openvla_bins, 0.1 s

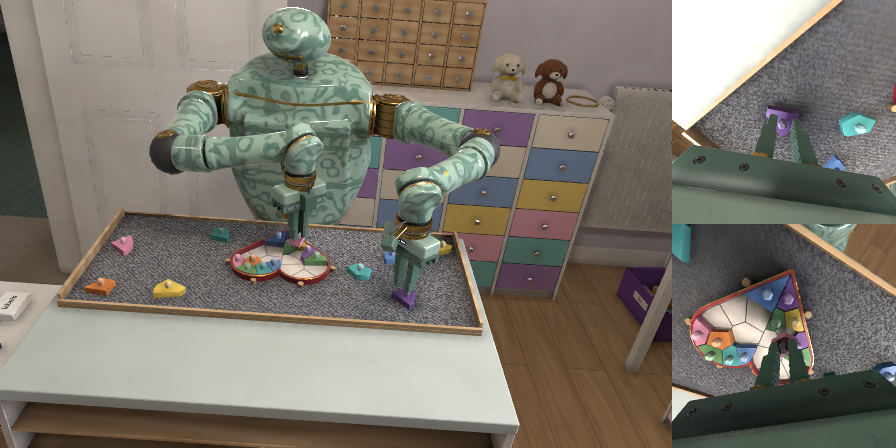R -85 19 1264, -6 86 51, 79 -27 55, 13. L 139 119 1149, -6 86 51, -63 -43 65, 20. Base. Camera 734, 6 -86 -51

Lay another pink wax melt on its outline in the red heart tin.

128 133 131 128 128 128 20 129 131 132 128 128 128 46 128 128 128
